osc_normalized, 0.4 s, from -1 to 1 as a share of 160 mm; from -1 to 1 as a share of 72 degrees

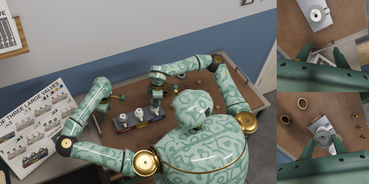R 456 20 138, 1 1 -100, -93 37 0, 52. L 477 281 147, 1 0 -100, -78 62 -1, 62. Base. Camera -351 480 1348, 58 -26 -78, -40 -91 1

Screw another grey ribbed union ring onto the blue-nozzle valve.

[0.008, 0.005, -0.043, 0.000, 0.000, 0.000, 0.24, 0.000, 0.000, 0.000, 0.000, 0.000, 0.000, -0.13, 0.000, 0.000, 0.000]
